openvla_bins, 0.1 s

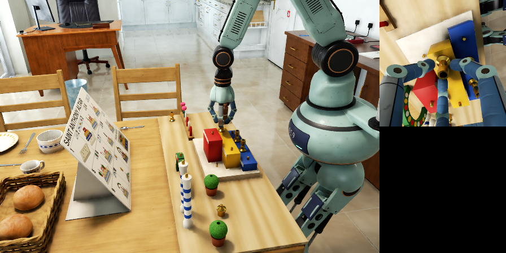R 121 -19 1163, 2 89 46, 76 28 -58, 29, tips 0 -23 146, 19 11 146, -20 11 146. Base. Camera 663, -2 -88 -47

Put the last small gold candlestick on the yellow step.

128 128 128 128 128 128 56 128 128 128 128 128 128 128 128 128 128 128 128
